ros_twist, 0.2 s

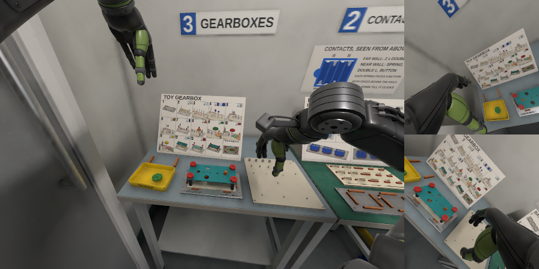R 315 -350 168, -2 -1 -100, 94 -33 -1, 60, tips 15 9 124, 24 83 125, 6 84 125, -10 40 66, -21 39 60. L 522 -83 391, -1 0 -100, -94 34 1, 96, tips 15 12 123, 21 -106 124, 4 -106 125, -13 -107 121, -28 -104 102. Base. Camera 102 -42 444, 79 -37 -50, -42 -91 0

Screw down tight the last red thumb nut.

right_twist: {linear: {x: -0.016, y: -0.009, z: 0.013}, angular: {x: 0.01, y: -0.03, z: 0.30}}
right_gripper: {position: 0.060}
right_thumb: {thumb_x: 0.000, thumb_y: 0.000, thumb_z: 0.000}
right_index: {index_x: 0.000, index_y: 0.000, index_z: 0.000}
right_middle: {middle_x: 0.000, middle_y: 0.000, middle_z: 0.000}
right_ring: {ring_x: 0.000, ring_y: 0.000, ring_z: 0.000}
right_little: {little_x: 0.000, little_y: 0.000, little_z: 0.000}
left_twist: {linear: {x: 0.000, y: 0.002, z: 0.000}, angular: {x: 0.00, y: 0.00, z: 0.00}}
left_gripper: {position: 0.096}
left_thumb: {thumb_x: 0.000, thumb_y: 0.000, thumb_z: 0.000}
left_index: {index_x: 0.000, index_y: 0.000, index_z: 0.000}
left_middle: {middle_x: 0.000, middle_y: 0.000, middle_z: 0.000}
left_ring: {ring_x: 0.000, ring_y: 0.000, ring_z: 0.000}
left_little: {little_x: 0.000, little_y: 0.000, little_z: 0.000}
cmd_vel: {linear: {x: 0.000, y: 0.000}, angular: {z: 0.00}}
